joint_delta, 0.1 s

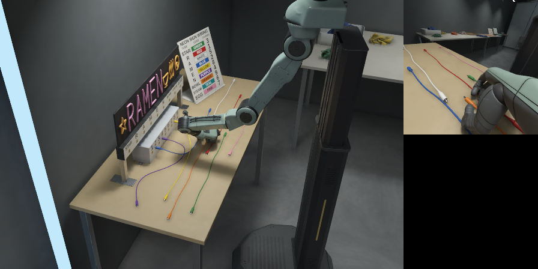R joints 14 21 51 -39 -100 167, 459 -271 859, 7 -48 -87, -98 -20 4, 14, tips 22 33 129, 23 80 130, 8 53 89, -14 48 80. Torso joints 837. Base. Camera 323 1687 2305, 7 -81 -59, -100 -9 0

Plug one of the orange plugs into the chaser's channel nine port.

R502508472502518511499t500501500i500499500m500500500r500500500
